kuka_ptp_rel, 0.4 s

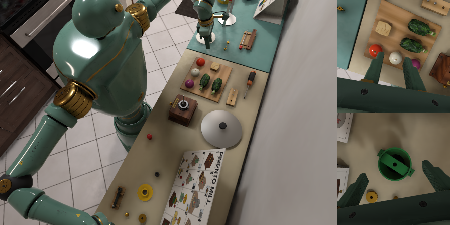R joints 118 96 -122 100 -138 85 45, 379 -619 100, 17 -30 -94, -87 -50 0, 100. L joints 100 80 -78 130 -130 116 19, 391 351 239, 23 4 -97, 14 -99 -1, 36. Torso joints 340. Base. Camera 544 -380 940, -23 37 -90, 91 42 -5

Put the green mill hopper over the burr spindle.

R: PTP_REL {A1 -1.30, A2 -1.02, A3 -1.59, A4 -1.27, A5 0.77, A6 -3.18, A7 1.92}
L: PTP_REL {A1 0.00, A2 -0.07, A3 -0.01, A4 -0.03, A5 -0.03, A6 0.03, A7 0.02}
